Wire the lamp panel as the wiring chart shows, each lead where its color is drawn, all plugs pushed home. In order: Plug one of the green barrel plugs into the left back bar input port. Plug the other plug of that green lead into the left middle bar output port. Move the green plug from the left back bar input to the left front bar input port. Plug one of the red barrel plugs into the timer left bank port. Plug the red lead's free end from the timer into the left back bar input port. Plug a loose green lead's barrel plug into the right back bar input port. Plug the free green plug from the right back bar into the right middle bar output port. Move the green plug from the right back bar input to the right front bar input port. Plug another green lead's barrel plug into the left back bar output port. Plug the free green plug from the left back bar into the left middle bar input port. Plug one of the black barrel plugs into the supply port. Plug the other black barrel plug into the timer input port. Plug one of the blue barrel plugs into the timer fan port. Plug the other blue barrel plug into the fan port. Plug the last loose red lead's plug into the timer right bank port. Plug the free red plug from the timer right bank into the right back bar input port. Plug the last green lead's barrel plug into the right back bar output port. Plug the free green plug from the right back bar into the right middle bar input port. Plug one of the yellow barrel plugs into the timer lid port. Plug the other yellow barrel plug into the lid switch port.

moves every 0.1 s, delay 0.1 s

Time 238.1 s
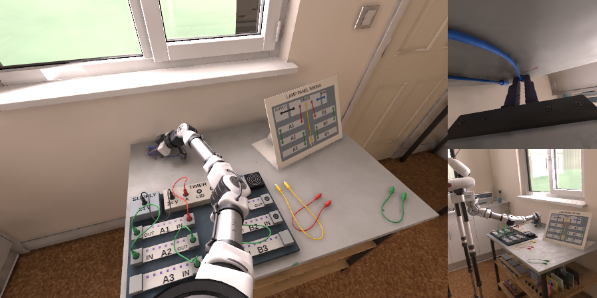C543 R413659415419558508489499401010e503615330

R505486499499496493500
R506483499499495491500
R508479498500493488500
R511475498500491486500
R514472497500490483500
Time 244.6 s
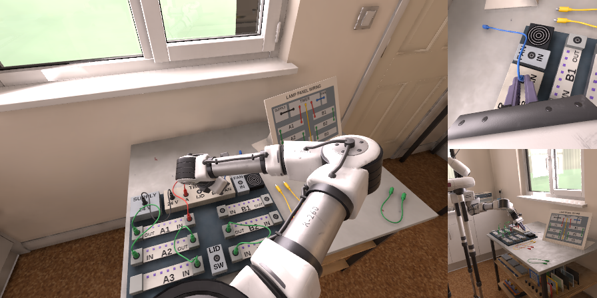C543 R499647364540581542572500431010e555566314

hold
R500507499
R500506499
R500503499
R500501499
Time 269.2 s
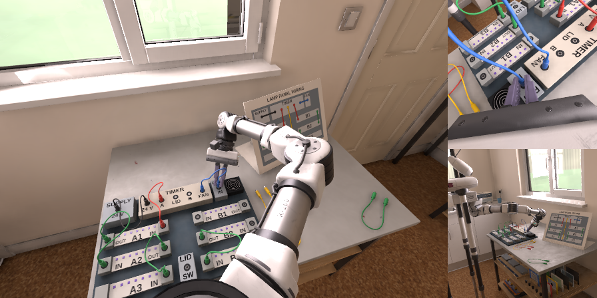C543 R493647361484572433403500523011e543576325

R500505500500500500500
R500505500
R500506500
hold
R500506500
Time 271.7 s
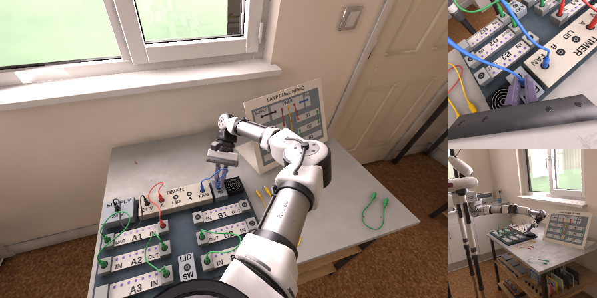C543 R493648361483571432403500523011e543578324

hold
hold
hold
R500500500500500500515
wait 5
R501498502500499500500
R502493507501496500500
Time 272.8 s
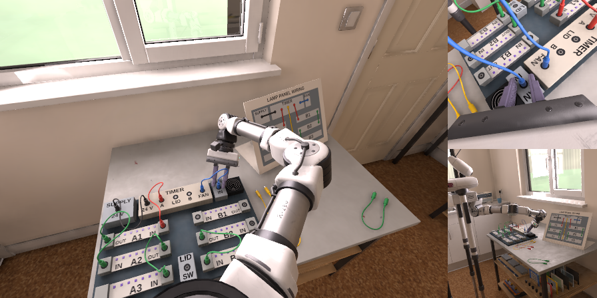C543 R493648361483571432403500523026e543578324

R502486512503493499500
R503478516505490499500
R504470517509491498500e494475503
R506460513516494498500e509461492
R510454506522499497500e526451476
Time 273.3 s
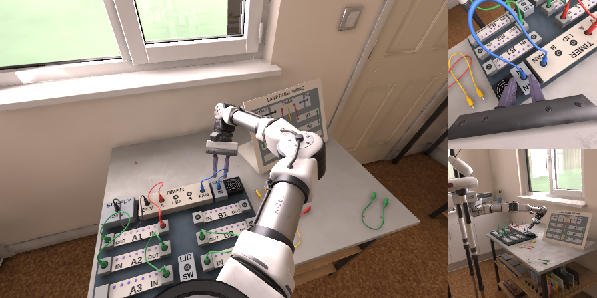C543 R494640367492576436401500512026e539572326

R516453499525504497500e537449462
R522460494526509496500
R530471489525512496500e543465446
R537482485524513495500e546488442
R542488484524513494500e545503440
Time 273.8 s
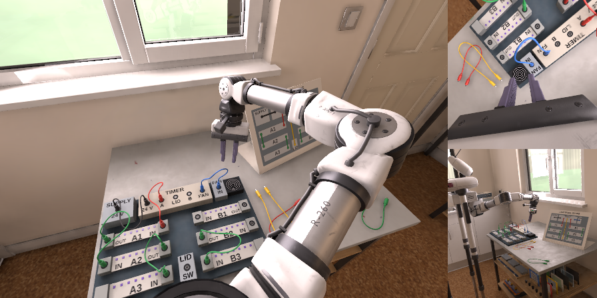C543 R503619366495596474402501520026e557549307

R544493483523514493500
R544497482523514492500e530497438
R544503481522514490500e526505441
R543509483522514489500e519507447
R541515484521514488500e513504453
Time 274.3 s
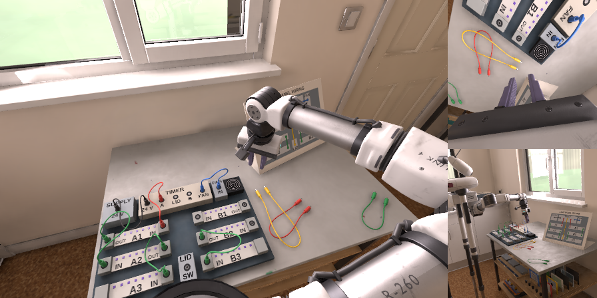C543 R526616357508598516410500543026e576549276

R538521485520514486500
R535527486520514485500
R532533487519513485500
R530535488518513485500
R529534488516512485500
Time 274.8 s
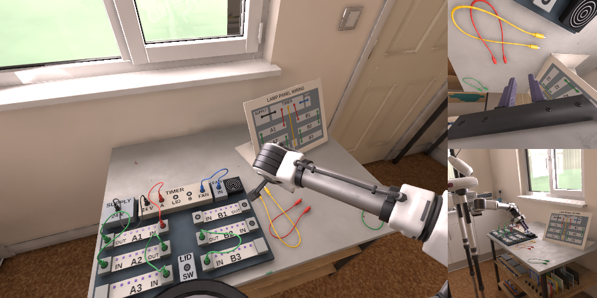C543 R545628350537582544423500564026e581554259

R528532490514511486500
R527529491511509488500
R526527493508506490500
R525523494504504494500
R523520496502502497500
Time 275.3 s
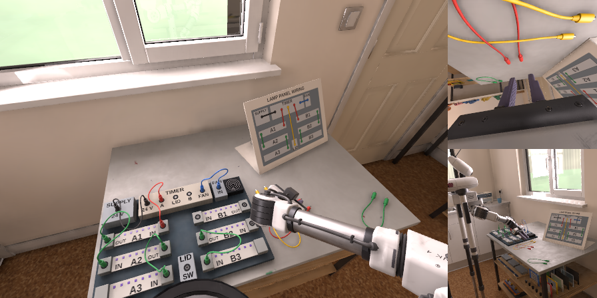C543 R560644345561560552436500577026e583569259

R520516498
R516513498
R511509499
R507506499
R504503500
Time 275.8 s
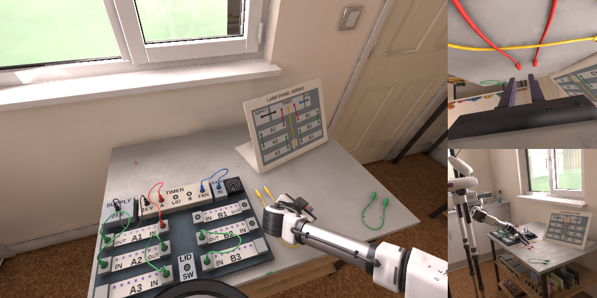C543 R569652344564557552437500578026e584572255

hold
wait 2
R500500500
R501502501
R502504501499501500500
R503505502
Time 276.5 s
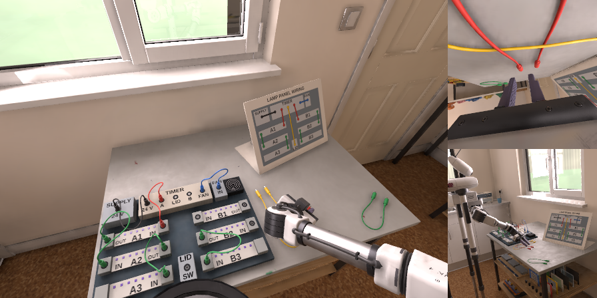C543 R570653344564557552437500578026e584573255

R503505502
R503505502
R502505502
R502505502
R502505502
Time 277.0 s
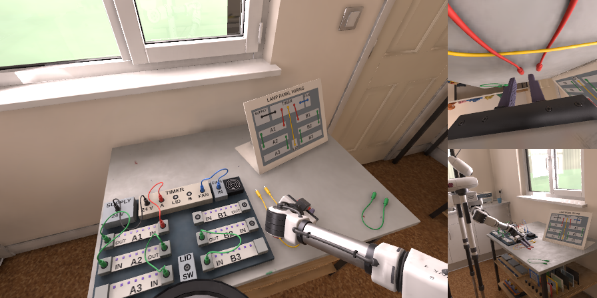C543 R572655345564558551438501578026e584574256

R502505501
R502506501
R502506501
R502505501
R501505501
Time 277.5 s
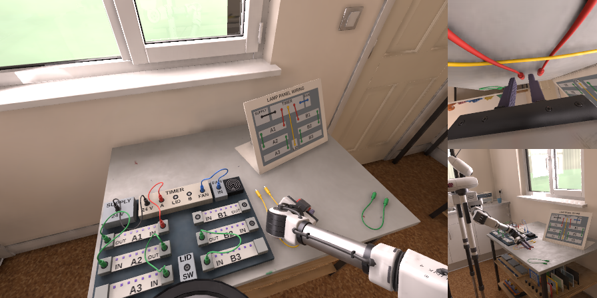C543 R573658345564558551438501578026e584576256

R500505500
hold
R500500500
hold
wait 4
R500500499500501500474
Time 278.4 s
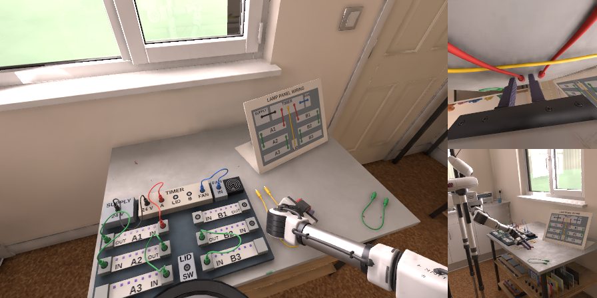C543 R573659346564558551438501578026e584577257

hold
hold
hold
hold
hold
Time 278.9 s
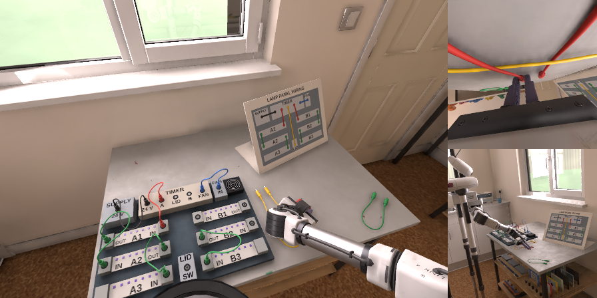C543 R573659345565558550438501579011e584577257

R500499501
R501496501
R503492502500500501500
R506487504498501503500
R509483506497502505500
R513479508495504507500
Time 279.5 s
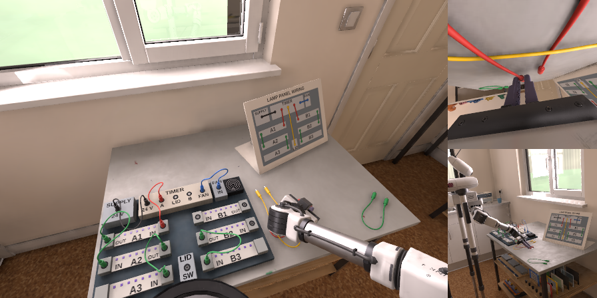C543 R574656346564559549439500579010e584574256

R516476510493505510500
R517473511491507513500
R515472511490508515500
R511471510489510517500
R507471508489511519500
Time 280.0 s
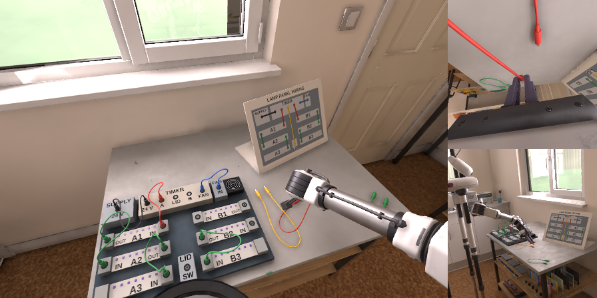C543 R582644351555576534447500585010e582559257

R502469505490512520500
R498468502491512521500
R493467501491513522500
R491467501492514523500
R490465502493514524500
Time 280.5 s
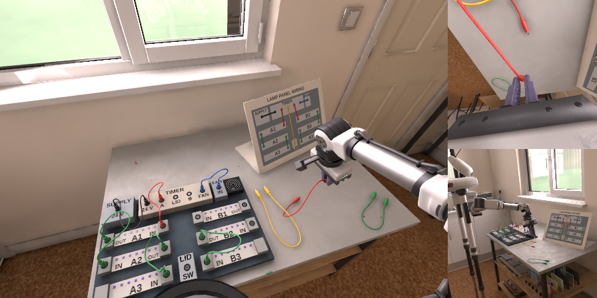C543 R582628354529595510466500594011e580552260

R490464502494514524500
R489462502495515524500e498499510
R489461503497516523500e498498509
R490458504498517522500e498498506
R490457505500517522500e500502504
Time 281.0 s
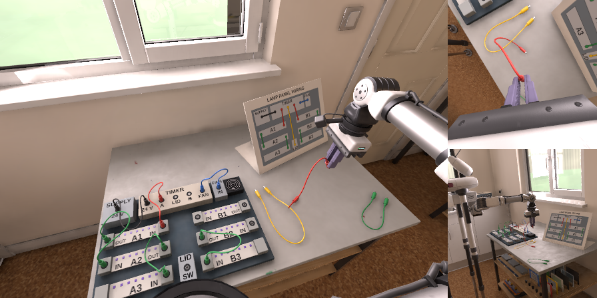C543 R577608355488599499492500600011e579552265

R491456506501517522500e500501502
R491456506502518521500e500499498
R492461506503516518500e501500496
R494467505503513515500e501501495
R496476504503509511500e501501496
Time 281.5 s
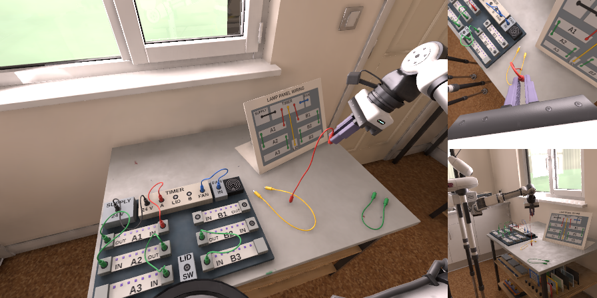C543 R572586358454588510522500598011e579552265

R497483503502507508500
R498491502
hold
R500500500
hold
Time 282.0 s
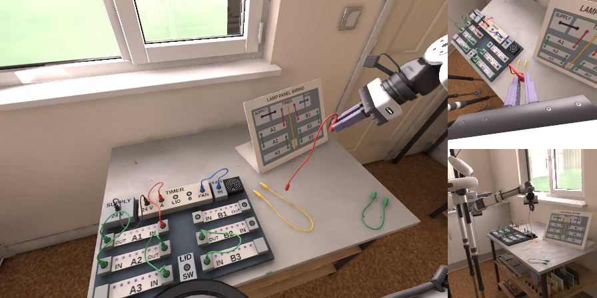C543 R570578359445582518532501595011e579552264

hold
hold
hold
hold
hold
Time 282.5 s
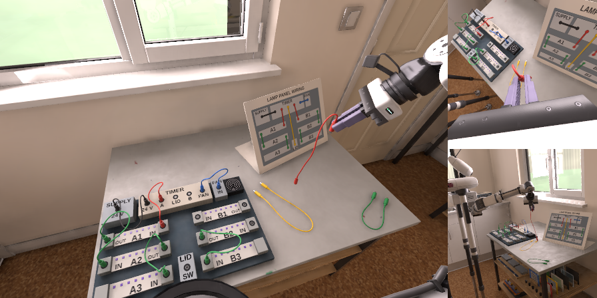C543 R570578359445582518532501595011e579552264

hold
hold
hold
hold
hold
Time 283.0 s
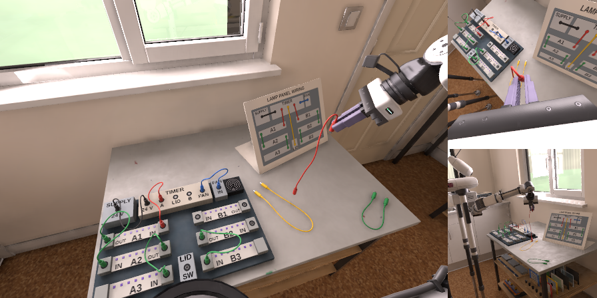C543 R570578359445582517532501595011e579552264

hold
hold
hold
hold
hold
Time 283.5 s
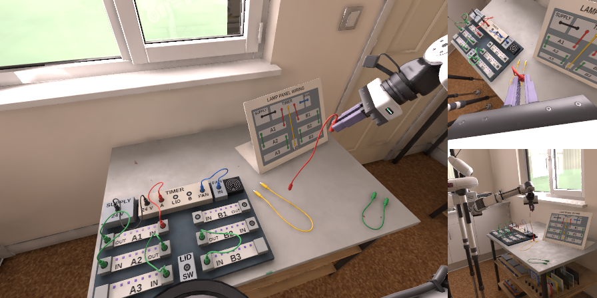C543 R570578359445582517532501595011e579552264

hold
hold
hold
hold
hold
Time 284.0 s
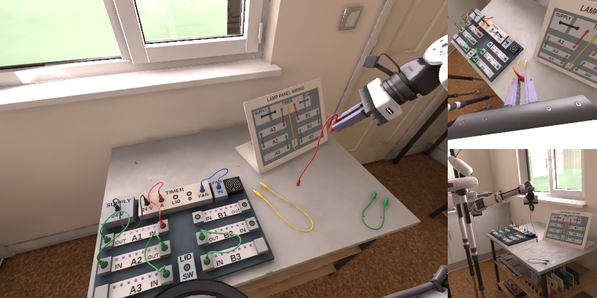C543 R570578359445582517532501595011e579552264

hold
hold
hold
hold
hold
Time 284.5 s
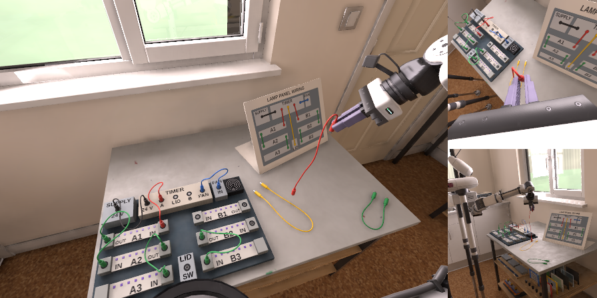C543 R570578359445582517532501595011e579552264

hold
hold
hold
hold
hold
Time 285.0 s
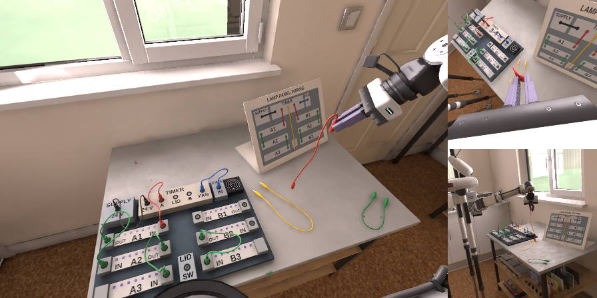C543 R570578359445582517532501595011e579552264

hold
hold
hold
hold
hold
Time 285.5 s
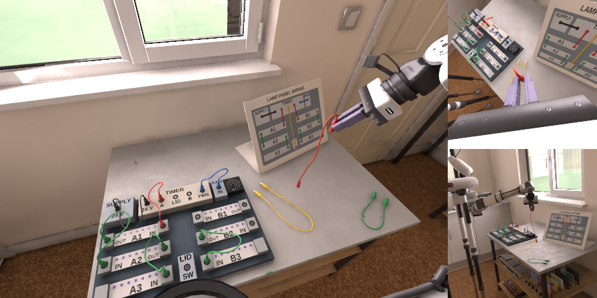C543 R570578359445582517532501595011e579552264

hold
hold
hold
hold
hold
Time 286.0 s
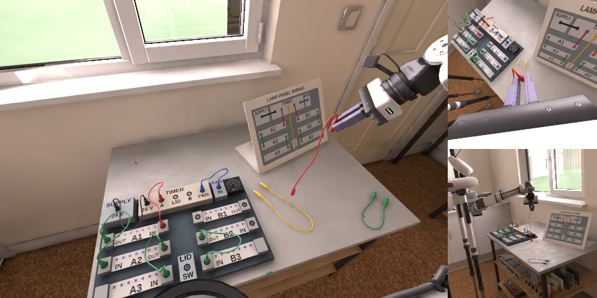C543 R570578359445582517532501595011e579552264

hold
hold
R497496502501501500500
R494491504
R490486506501501500500
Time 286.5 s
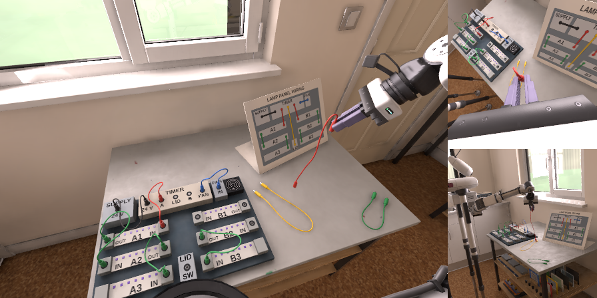C543 R570578359445582518532501595011e579552263

R487484509500502500500
R482483513
R476483516500503500500e497498513
R470483519500503500500e496497516
R466483522500504500500
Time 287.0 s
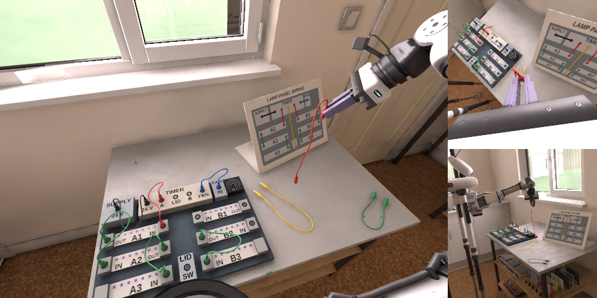C543 R562570365446582520535500594011e578549268

R460482527500504500500e492496523
R455483530500505500500e490496527
R451487533500505500500e488497530
R449491534501505500500e487500533
R446496535501505500500
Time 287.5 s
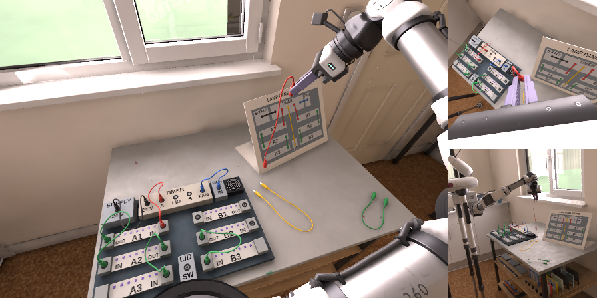C543 R541562378448582524542501591011e573546280

R446500535500505500500
R445500535500505500500
R446500536501505500500e475491533
R446500536501505500500e472490533
R446500535501505500500e471500536
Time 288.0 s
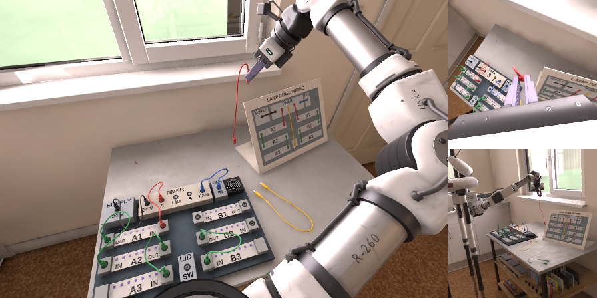C543 R513561396451582528550500587011e563545297

R448503534501505500500
R452507533500506500500
R457512529500506500500
R462517525501505500500
R468523522501505500500e481506517
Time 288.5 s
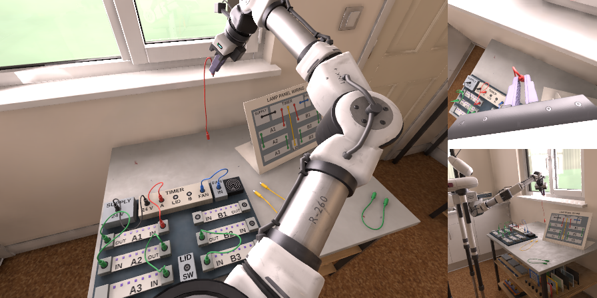C543 R487563413454583532558500582011e547545315

R473528520500505501500e484507514
R478534516500504500500
R483539512501504500500
R488542508501504500500
R493541505500504500500e503515503
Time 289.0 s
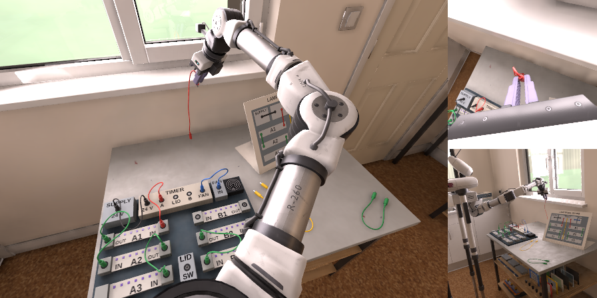C543 R474576422456582536563500577011e539550322

R496538503500503500500e503513503
R498534501500503500500e505511500
R499531495e509510497
R498529487500502500500e513507493
R498526477e518505489
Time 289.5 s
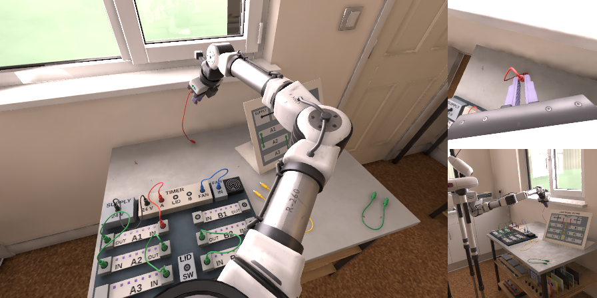C543 R471598423458582539568500573011e542557323

R498524469e521502485
R498521460e524497480
R498519453e525494477
R497518450e524491475
R497519449
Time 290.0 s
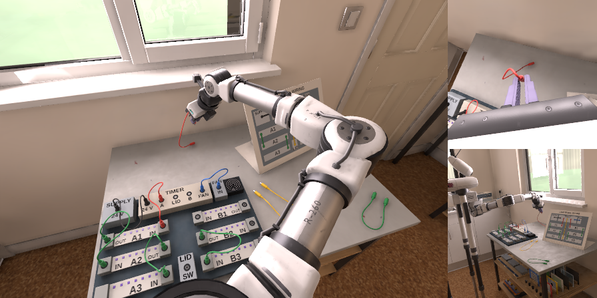C543 R470610406459582540569499572011e553557314

R497521450
R497521450e517493478
R497522451
R497523452
R497524455
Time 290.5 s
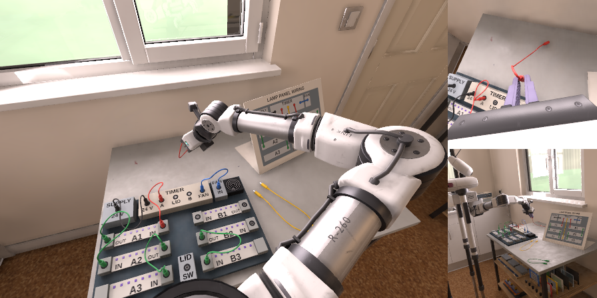C543 R469621380459582540569499572011e563553302

R498525458e510503487
R498525463e508506491
R498525468e507511494
R498523476e506514497
R499519484e505514498
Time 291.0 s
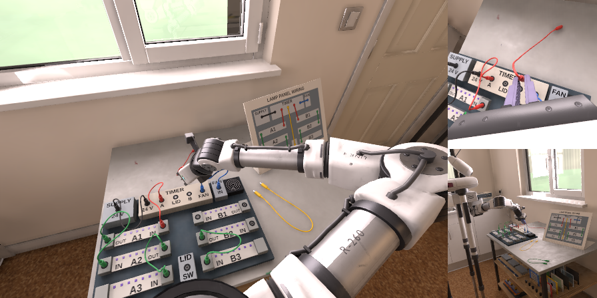C543 R468633360459582540569499572011e568556296

R500514490e502511500
R500510494e502509500
R500505497e501505500
R500502499e500502500
hold
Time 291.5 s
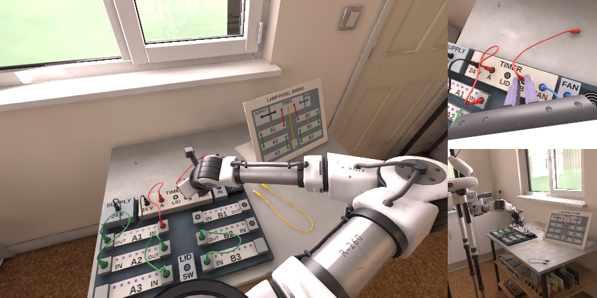C543 R467640355459582539569500572011e569562296

hold
hold
R500503500
R501507500
R501508500
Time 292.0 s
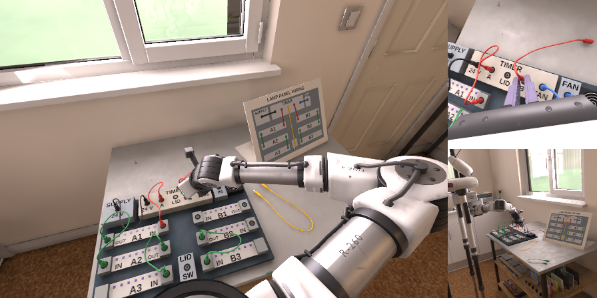C543 R467640355459582539569500572011e569562296

R501507500
R500506499
R500506499
R500507500
R500507500
